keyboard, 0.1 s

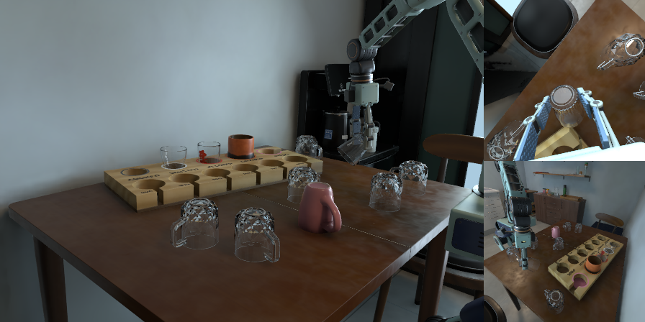R 386 262 1263, 11 99 2, 21 0 -98, 62. Camera 373, 1 26 97, 100 -2 0

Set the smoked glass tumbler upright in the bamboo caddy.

> d1 w2 k1 j6 x10
